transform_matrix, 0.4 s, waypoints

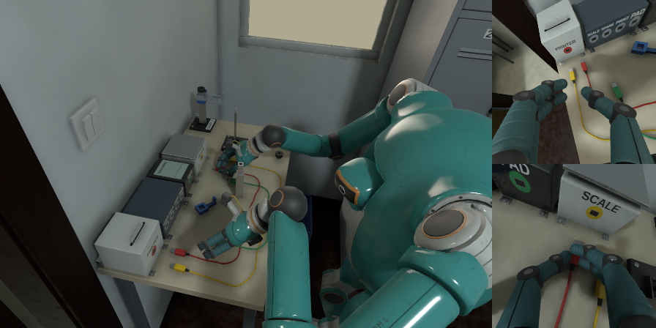R 540 -181 22, 70 -1 -71, 28 -91 29, 2, tips 0 -12 145, 12 2 144, -12 13 147. L 453 195 125, 67 2 -74, -29 -91 -28, 20, tips 0 19 146, 12 -18 147, -12 -18 147. Base. Camera 300 606 745, 15 -74 -65, -97 -23 4
right matrix: 0.655 0.282 0.701 0.540 0.405 -0.914 -0.010 -0.181 0.638 0.290 -0.714 0.022; gripper: 0.002; thumb: 0.000 -0.012 0.145; index: 0.012 0.002 0.144; middle: -0.012 0.013 0.147
left matrix: 0.683 -0.288 0.671 0.453 -0.403 -0.915 0.018 0.195 0.609 -0.283 -0.741 0.125; gripper: 0.020; thumb: 0.000 0.019 0.146; index: 0.012 -0.018 0.147; middle: -0.012 -0.018 0.147
base: 0.000 0.000 0.000

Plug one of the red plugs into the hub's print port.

right matrix: 0.656 0.283 0.700 0.540 0.405 -0.914 -0.010 -0.181 0.637 0.290 -0.714 0.021; gripper: 0.000; thumb: 0.000 0.001 0.139; index: 0.012 -0.004 0.141; middle: -0.012 -0.005 0.139
left matrix: 0.684 -0.288 0.670 0.453 -0.403 -0.915 0.018 0.195 0.608 -0.282 -0.742 0.125; index: 0.012 -0.018 0.146; middle: -0.012 -0.018 0.146
